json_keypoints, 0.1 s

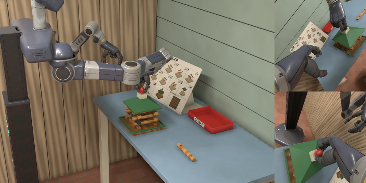R 535 -78 215, 0 1 -100, -67 74 0, 18, tips 15 29 124, 24 63 126, 6 62 125, -10 43 56, -22 41 51. L 450 161 297, 0 0 -100, -94 34 0, 60, tips 15 -9 125, 24 -84 126, 6 -85 125, -10 -40 66, -21 -39 60. Base. Camera -256 -1772 1021, 38 84 -40, 91 -41 1
{"right": {"points": [534.5, -79.1, 334.9, 547.5, -92.4, 214.8, 521.8, -64.3, 214.9], "thumb": [14.6, 29.4, 124.2], "index": [24.0, 63.2, 125.6], "middle": [5.7, 61.8, 125.0], "ring": [-9.9, 42.8, 55.7], "little": [-21.8, 41.5, 51.0]}, "left": {"points": [449.9, 160.1, 417.4, 412.2, 174.3, 297.5, 487.6, 146.8, 297.4], "thumb": [15.1, -9.1, 124.5], "index": [23.7, -84.2, 125.6], "middle": [5.9, -84.5, 125.3], "ring": [-9.9, -40.0, 65.9], "little": [-21.2, -39.0, 60.0]}, "base": [0.0, 0.0, 0.000]}

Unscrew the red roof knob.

{"right": {"points": [534.1, -77.9, 335.2, 542.0, -86.3, 215.2, 525.7, -69.9, 215.2], "thumb": [15.2, 53.9, 115.4], "index": [21.9, 49.8, 121.1], "middle": [5.5, 52.0, 121.0], "ring": [-10.1, 43.1, 55.5], "little": [-21.3, 41.2, 51.4]}, "left": {"points": [450.0, 160.2, 417.4, 412.2, 174.3, 297.4, 487.6, 146.8, 297.3], "thumb": [15.3, -8.8, 124.5], "index": [23.7, -84.4, 125.6], "middle": [5.8, -84.7, 125.4], "ring": [-9.9, -40.0, 65.7], "little": [-20.9, -39.0, 60.1]}, "base": [-0.2, -0.2, 0.000]}
